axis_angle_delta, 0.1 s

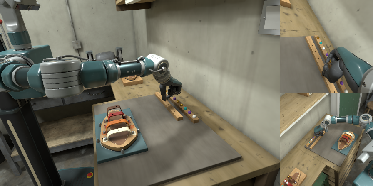R 679 -84 52, 1 0 -100, 66 76 1, 1, tips 18 34 106, 19 55 108, 7 44 68, -10 41 60, -21 40 54. Base. Camera 559 -780 415, -1 91 -41, 100 -3 -8

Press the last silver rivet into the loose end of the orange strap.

position: -1.0 -0.9 2.7; rotation: -0.03 0.16 0.99 5.1; gripper: 0.0; thumb: 0.0 0.3 -0.2; index: 0.0 -0.4 -0.2; middle: 0.0 0.0 -0.2; ring: -0.1 0.1 -0.2; little: 0.0 0.0 -0.1
base: 0.0 0.0 0.0
